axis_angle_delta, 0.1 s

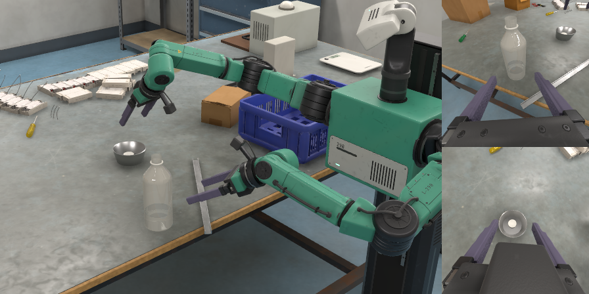R 334 -669 154, 0 -60 -80, -100 -7 5, 70. L 432 -256 126, 39 -78 -50, -89 -45 0, 80. Camera 1320 801 930, -60 -66 -44, -75 66 1

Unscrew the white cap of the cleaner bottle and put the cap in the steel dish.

right position: 0.0 0.2 0.3; rotation: -0.68 0.57 -0.47 0.9
left position: 0.0 0.0 0.0
